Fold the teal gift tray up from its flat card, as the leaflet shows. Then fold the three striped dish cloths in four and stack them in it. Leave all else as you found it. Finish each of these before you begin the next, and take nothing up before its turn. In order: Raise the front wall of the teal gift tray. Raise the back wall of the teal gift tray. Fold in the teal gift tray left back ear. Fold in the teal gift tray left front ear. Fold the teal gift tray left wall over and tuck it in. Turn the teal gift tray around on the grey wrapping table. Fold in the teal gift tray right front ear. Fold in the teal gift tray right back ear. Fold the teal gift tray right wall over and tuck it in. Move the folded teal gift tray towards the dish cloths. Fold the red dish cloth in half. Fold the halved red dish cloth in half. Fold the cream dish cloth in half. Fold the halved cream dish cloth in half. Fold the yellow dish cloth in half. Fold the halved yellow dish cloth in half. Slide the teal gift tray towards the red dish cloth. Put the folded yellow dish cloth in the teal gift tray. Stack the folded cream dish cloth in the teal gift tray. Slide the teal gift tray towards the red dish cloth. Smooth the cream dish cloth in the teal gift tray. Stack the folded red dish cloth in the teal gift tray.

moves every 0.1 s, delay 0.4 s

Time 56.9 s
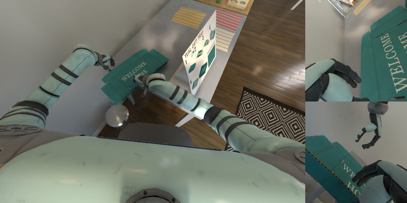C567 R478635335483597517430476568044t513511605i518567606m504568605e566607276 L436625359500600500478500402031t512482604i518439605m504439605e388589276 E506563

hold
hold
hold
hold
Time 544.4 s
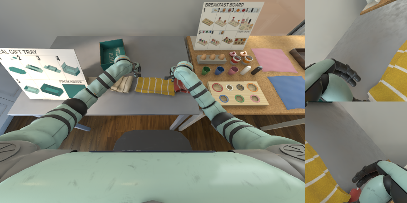C565 R532636359499600504496496600041t513513604i517566605m503567605e578610276 L475637367502600504471504405038t513486605i518435605m504435605e418599287 E500560

R497500495504497501500t500502500i500496500m500495500 L504500493502515497500t500497500i500504500m500504500
R496500495504496501500t500502500 L504500493502515497500t500498500i500501500m500501500
R496500495504496501500t500505499i500496499m500498499 L503499493503514497500t501489496i499509497m500505498
R497500495504497501500t502518494i500488496m500494498 L503500493502514498500t500498500i500501500m500501500
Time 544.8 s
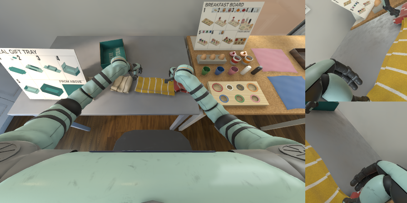C565 R531636358498599511491489599020t513523604i517555605m503555605e581610273 L477636364506600508450510414019t513477605i518446605m504446605e413598286 E500560

R497499495505497501500t499500500i501500500m501500500 L504500493502515498500t500494498i500504499m500502499
R496500495505497501500t500506498i500496499m500497499 L504500494502515497500t501490497i500506498m500503499
R496501495504496500500t499492503i500505502m500503501 L504500493502515497500t500503501i500498501m500499501
R497500495504496500500 L504500493503514497500m500498501
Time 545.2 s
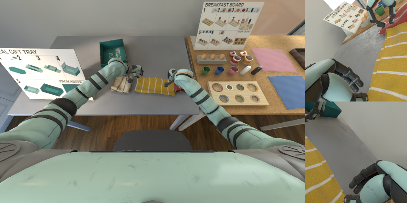C565 R529637356496598517485482597011t513527604i517551605m503551605e583611271 L479637362512599510433516428009t513472604i518450605m504450605e410596286 E500560

R497499495504497501500 L504500493503514497500
R496500496504497501500 L504500493502515498500
R496501496504497501500t500501500i500499500m500498500 L504500494502514498500t500501500i500501500
R499504497t501506499i500497499m500499500 L502503496501511498500t500495499i500504499m500502500
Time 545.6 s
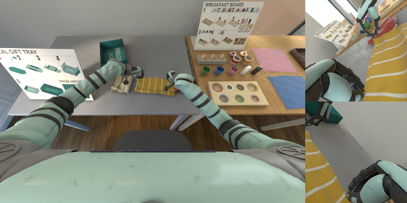C565 R527637354495597524481476595001t513534603i518547604m504548604e585611268 L481637359518598510419521445000t513464602i518455604m504452604e408594287 E500560

R500507498501499500500t500502500i500498500m500499500 L500507498501508499500t500499500i500501500
R500508499t500505498i500497499m500499499 L499508499501507499500t500494499i500504499m500502500
R500508499t500499500i500500501m500499500 L500509499500507498500t500501501i500499500
R500508499 L500509500500507498500
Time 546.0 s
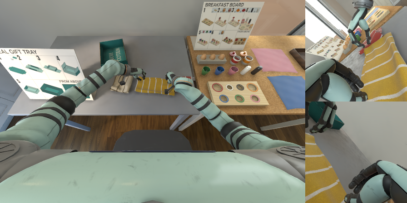C565 R525638353492595530476469592009t513529605i518550605m503550605e586612265 L483638357525597509409526467008t513471604i518451605m504450605e410594287 E500560

R500509499t500497501 L500508500500507499500
R500509499 L500508499501506499500
R500507499 L500507499501506499500
R500503499 L499504499
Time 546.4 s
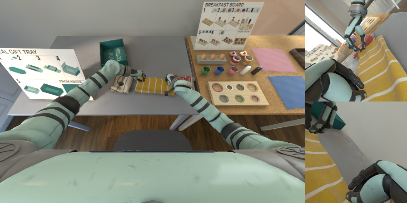C565 R525642353492595530476469592004t513532604i518548605m503549605e586613264 L483643356528596506407529478003t513468604i518453605m504452605e415596288 E500560

L500500499500501500500
hold
hold
R501499499
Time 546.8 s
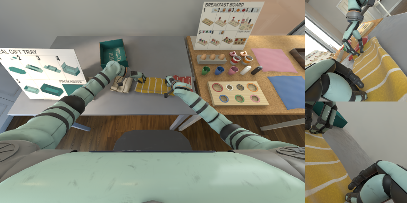C565 R525646353492595530476469592006t513530604i518548606m503549605e585613264 L483646357530595505406531486005t513470605i518452605m504452605e418596289 E500560

L500499499
R500499499 L500500499
R500500499 L500500499
R500500498 L500500497
R500499492 L500500490500499500500
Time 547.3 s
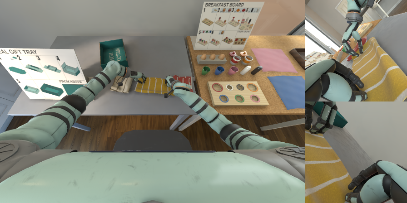C565 R525647353492595530476469592006t513530604i518548606m503549605e585613264 L483647357530595504406531487005t513470605i518452605m504452605e419596290 E500560

R499499486500499500500 L499500483t500501500
R499499484500498500500 L499500480500498500500
R499500484500498500500 L499500479
R499500484 L499500479500499499500t500503500
